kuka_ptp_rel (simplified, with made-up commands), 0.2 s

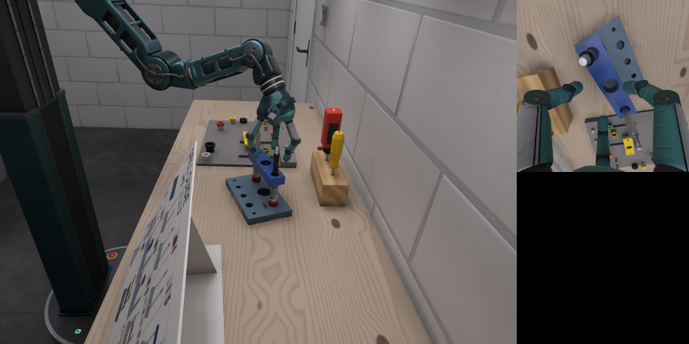R joints 19 36 76 -16 -75 -159, 587 -208 143, -2 -2 -100, -75 66 0, 71, tips 0 -43 152, 38 22 152, -38 22 152. Torso joints 791. Base. Camera 499 -1008 547, 6 86 -51, 100 -4 4

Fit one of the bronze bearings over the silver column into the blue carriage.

PTP_REL {A1 -1.60, A2 1.69, A3 -2.89, A4 -1.52, A5 0.81, A6 1.65}
GRIP(59.2)
SET_thumb({thumb_x 0.0, thumb_y 8.1, thumb_z 0.0})
SET_index({index_x -7.1, index_y -4.4, index_z 0.1})
SET_middle({middle_x 6.2, middle_y -4.2, middle_z -0.1})
